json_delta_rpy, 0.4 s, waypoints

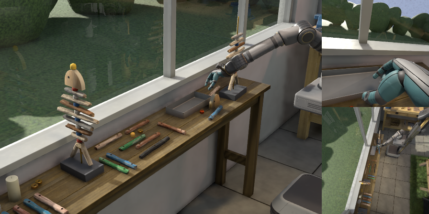R 526 411 133, 31 43 -85, 80 -59 0, 24, tips 13 14 105, 13 64 105, 5 36 62. Base. Camera -600 2101 957, 59 -69 -42, -76 -65 0

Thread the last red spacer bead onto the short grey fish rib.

{"arm": {"position": {"x": -10.7, "y": 31.6, "z": -98.1}, "rotation": {"roll": 0.0, "pitch": -0.1, "yaw": -6.0}, "thumb": {"thumb_x": 0.1, "thumb_y": -0.1, "thumb_z": 0.0}, "index": {"index_x": 0.0, "index_y": -0.3, "index_z": -0.1}, "middle": {"middle_x": 0.0, "middle_y": 0.0, "middle_z": 0.1}}, "base": {"forward": 0.1, "left": 0.0, "turn_left": 0.0}}
